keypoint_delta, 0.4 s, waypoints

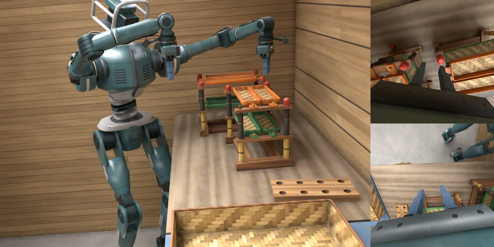R -82 295 1507, 0 100 0, -19 0 98, 37. L 348 354 1746, 1 100 0, -43 1 -90, 32. Base. Camera 1478, -2 31 95, 100 8 0

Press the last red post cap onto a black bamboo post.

R499500500502500502502499502 L503501501496499500496500500 B498498592
